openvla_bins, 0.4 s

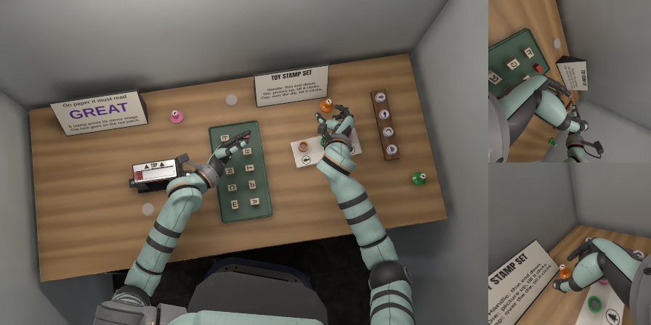R 218 -131 1358, -44 -52 73, 88 -39 26, 29, tips 13 10 105, 13 68 106, 5 37 63. L 4 -59 1270, 81 -52 -28, -9 36 -93, 38, tips 13 -4 105, 13 -74 105, 5 -37 63. Base. Camera 2205, -2 -22 -98

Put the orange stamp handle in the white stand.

147 118 154 120 172 118 93 128 128 128 128 128 128 128 128 128 128 128 128 128 128 128 122 128 128 128 128 128 128 128 128 128 128 128 128
